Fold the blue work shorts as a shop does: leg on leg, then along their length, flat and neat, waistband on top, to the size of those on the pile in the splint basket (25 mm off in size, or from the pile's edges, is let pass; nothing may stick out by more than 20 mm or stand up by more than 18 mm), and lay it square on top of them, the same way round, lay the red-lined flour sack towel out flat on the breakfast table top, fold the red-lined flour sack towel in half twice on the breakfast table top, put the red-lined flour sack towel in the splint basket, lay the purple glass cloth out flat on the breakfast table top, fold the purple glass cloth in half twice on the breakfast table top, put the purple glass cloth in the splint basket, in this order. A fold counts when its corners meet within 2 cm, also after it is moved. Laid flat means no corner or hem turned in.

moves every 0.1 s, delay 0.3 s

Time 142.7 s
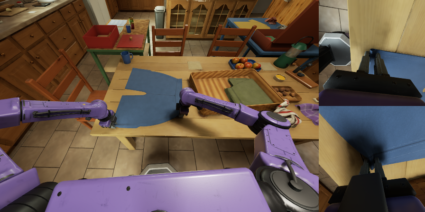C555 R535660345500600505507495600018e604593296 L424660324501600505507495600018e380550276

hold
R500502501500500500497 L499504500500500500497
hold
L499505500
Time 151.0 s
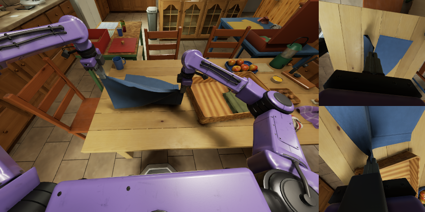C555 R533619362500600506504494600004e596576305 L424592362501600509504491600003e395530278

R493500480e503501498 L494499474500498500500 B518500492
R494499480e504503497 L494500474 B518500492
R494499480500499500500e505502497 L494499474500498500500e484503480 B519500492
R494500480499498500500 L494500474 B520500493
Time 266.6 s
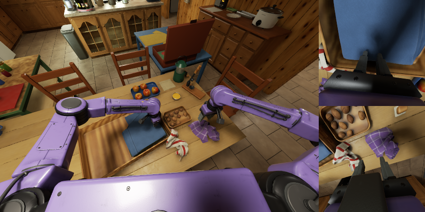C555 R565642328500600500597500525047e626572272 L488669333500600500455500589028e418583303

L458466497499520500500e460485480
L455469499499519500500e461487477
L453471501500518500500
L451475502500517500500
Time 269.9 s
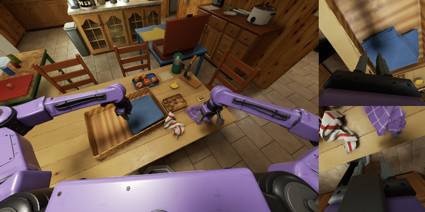C555 R566642328500600500597500525047e627572273 L449642332500600500510500600028e383570284

hold
R494504497502504500478
R488509495503508499500
R480516491505513499500
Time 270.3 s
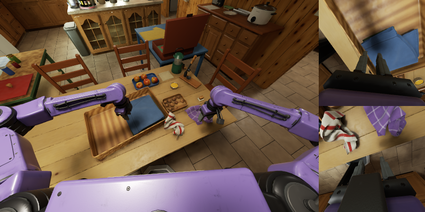C555 R566642328500600500597500525047e627572272 L449642331500600500510500600028e383569283

R475519489507516498500
R472521487508517498500
R471521487508518498500
R472521487508518499500
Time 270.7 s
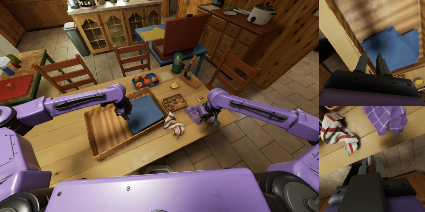C555 R562645327501600503599499517025e626572273 L449642331500600500510500600028e383569283

R472521487508519499500
R472521487508519499500e482515525
R472521487508519499500
R472521487508518499500
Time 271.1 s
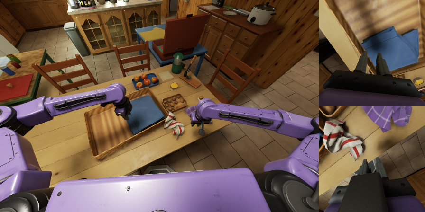C555 R553652322505599512600496495025e622574280 L449642331500600500510500600028e383569283

R472520487508518498500
R473520488508518498500
R473521487508519498500
R473521487508519499500
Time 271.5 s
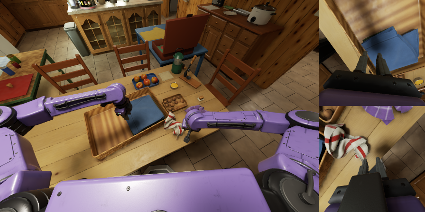C555 R543660318510597520596496473025e615580290 L449642331500600500510500600028e383569283

R472520486508517499500e462529519
R471515488507512501500e475552497
R479510491505509501500e492574468
R494506496503507500500e504572454
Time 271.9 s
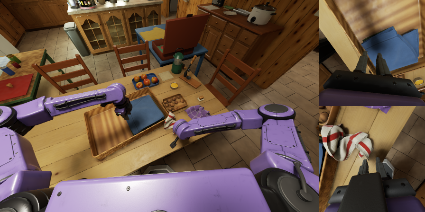C555 R533667313518595526588497452025e602586300 L449642331500600500510500600028e383569283

R506504499e506546462
R507502501501502499500
hold
R500500501
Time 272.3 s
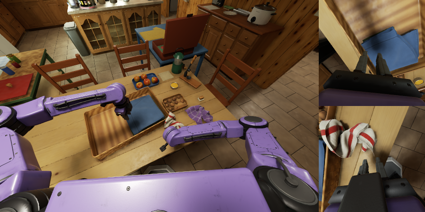C555 R525671309521593529580501440025e597607294 L449642331500600500510500600028e383569283

hold
R501502500500500499494
R501506501
R501512502
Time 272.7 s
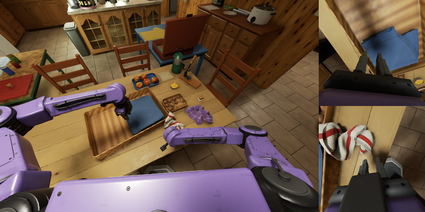C555 R527672310522593530579500439025e598611290 L449642331500600500510500600028e383569283

R501517503
R501520503
R502521504
R503522505e500505495
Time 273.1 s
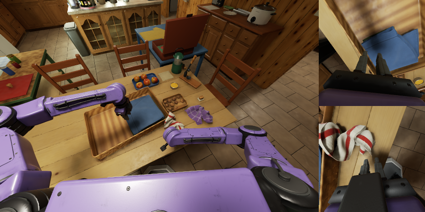C555 R527674310523593530579500439019e597612290 L449642331500600500510500600028e383569283

R504522506
R504522506500500501500
R505521506
R505518506
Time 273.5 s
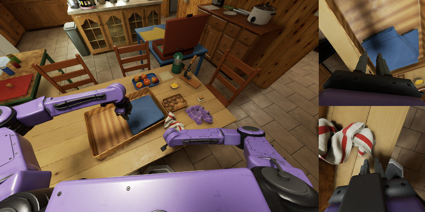C555 R528681312524593530579500439019e597613289 L449642331500600500510500600028e383569283

R505514505
R503509503
hold
hold
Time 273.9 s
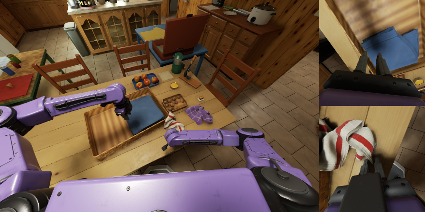C555 R529689314523593530579500439019e597614288 L449642331500600500510500600028e383569283

hold
R500500500500500500492
hold
R500500500500500500496
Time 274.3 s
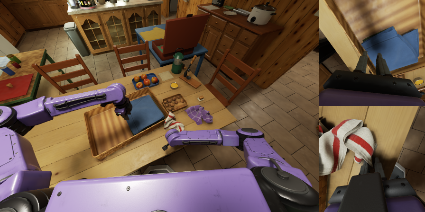C555 R530691315523593530579500439019e597614288 L449642331500600500510500600028e383569283

hold
R500500500500500500497
hold
hold
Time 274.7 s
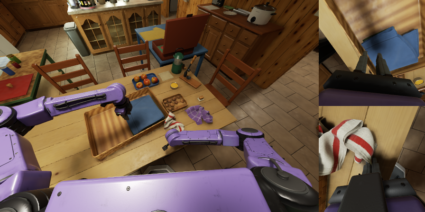C555 R530691315523593530579500439007e597614288 L449642331500600500510500600028e383569283

hold
hold
hold
hold
R500490501498498501500
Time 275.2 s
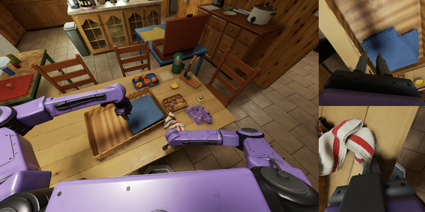C555 R530691315523593530579500439006e597614288 L449642331500600500510500600028e383569283

R501479503496496501500e509491501
R502466505493493503500e514484503
R502459506491491503500e516480504
R502457507491487503500e516477505
R501458508492484502500e513478505
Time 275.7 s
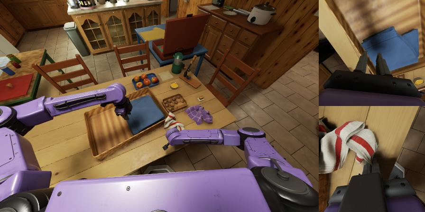C555 R530688315521593528580500441006e598613288 L449642331500600500510500600028e383569283

R500462508493481501500e511480504
R499465509494479501500e509482504
R498468510495479501500e507483504
R499470510495479501500e507485503
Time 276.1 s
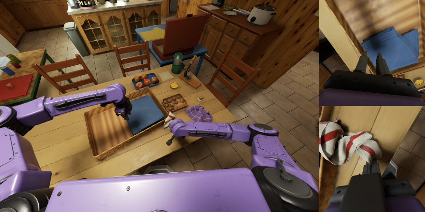C555 R531674317515597521588497453006e604605289 L449642331500600500510500600028e383569283

R498470510495479501500
R498471510495478501500
R498472509495478501500
R498472508495478501500
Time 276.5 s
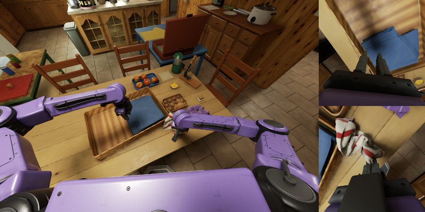C555 R530662320508598518597496476006e607599291 L449642331500600500510500600028e383569283

R498471506495479501500e502490503
R498470505496479500500
R498469504498479499500
R498468504500478498500
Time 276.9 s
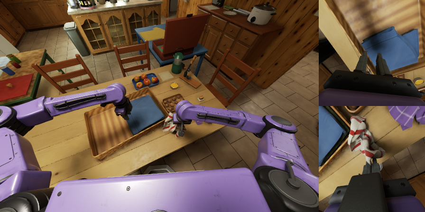C555 R530652324503599513600497503006e608594292 L449642331500600500510500600028e383569283

R497468504501478498500
R497468504502478497500e499489506
R497467504502479497500e496490507
R498467503503479497500
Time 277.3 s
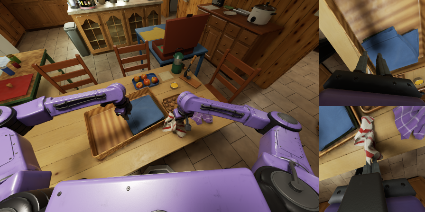C555 R529641325501599511596496529006e608590294 L449642331500600500510500600028e383569283

R498467503503479497500
R497467502503478497500
R497466502503479497500
R497465502503479497500e496487506
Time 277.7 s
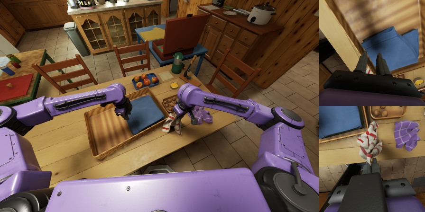C555 R528631327501599513586493550006e607586296 L449642331500600500510500600028e383569283

R497464501503479497500e495488506
R497463501503478497500
R497462501503479497500
R498460501504479496500
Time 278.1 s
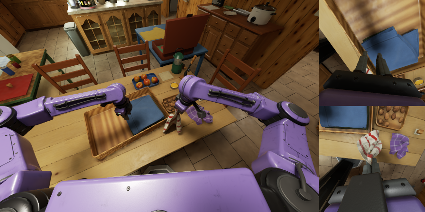C555 R527618327500598517568487572006e607580298 L449642331500600500510500600028e383569283

R497457500506480495500e495478506
R497453500507480495500e493477506 Le499499500
R496451499508481495500e491476506
R496451499508482494500
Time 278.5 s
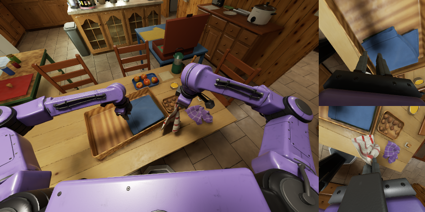C555 R526605328499598521546482587006e605574300 L449642331500600500510500600028e383569283

R495451499509483494500
R495451499508483495500e494464499
R495451498508483495500e496464496
R495452498507484495500e496464494
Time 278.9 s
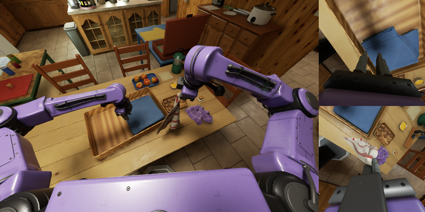C555 R525588328499595530523471593006e603566302 L449642331500600500510500600028e383570283

R496461498506487496500e496471494
R497471499504491497500e497481496
R498485499
R499494500501498500500
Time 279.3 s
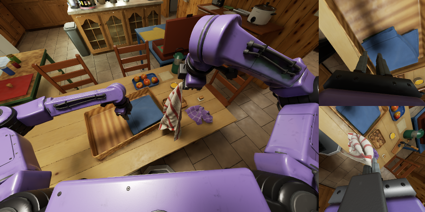C555 R523573327498593538505462593006e601553301 L449642331500600500510500600028e383570283

hold
hold
R501500500
hold
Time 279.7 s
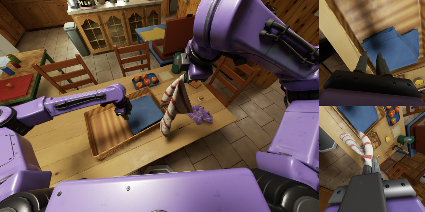C555 R522563327497591542493458591006e600548300 L449642331500600500510500600028e383570283

hold
hold
hold
hold
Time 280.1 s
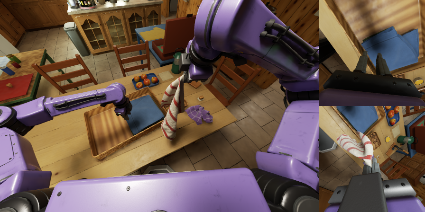C555 R522563327497591542494458590006e600548300 L449642331500600500510500600028e383570283

hold
hold
hold
hold
